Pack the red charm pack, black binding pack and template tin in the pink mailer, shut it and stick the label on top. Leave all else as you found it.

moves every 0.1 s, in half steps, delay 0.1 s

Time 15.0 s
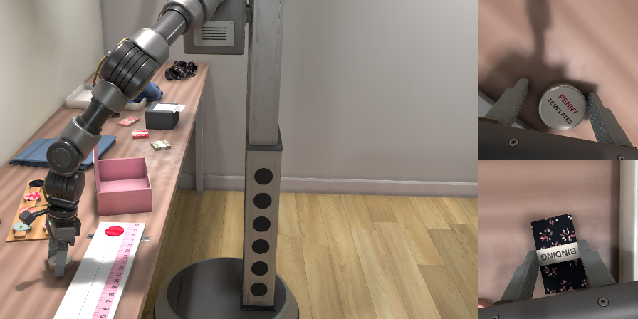C524 R363698815460591493484500599049e436597843 L390699541482598490453500589072e439580556

L512498518
L511498513
hold
hold
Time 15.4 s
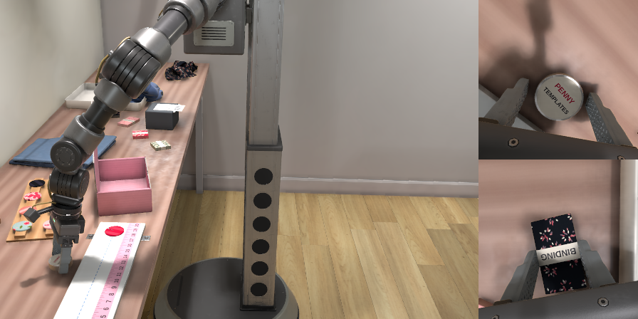C524 R363698815460591493484500599049e436597843 L392699544482598491454500589072e440579555

L500500500
L499500502500500500497
Le496496501
hold
L500500500500500500497
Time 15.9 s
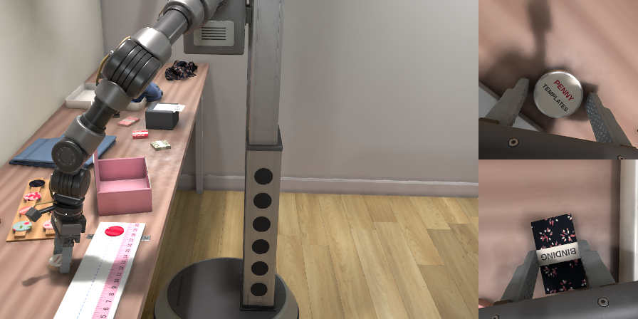C524 R363698815460591493484500599049e436597843 L392699545482598490453500588069e440579555

hold
L500500500500500500497
hold
L500500500500500500497
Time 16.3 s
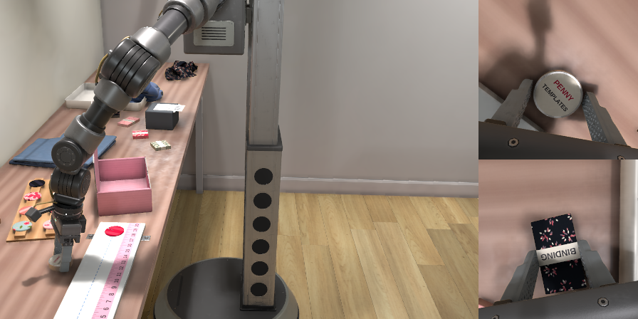C524 R363698815460591493484500599049e436597843 L392699545482598491453500588063e440579555

hold
L500498500500500500497
hold
L501500498500500500497
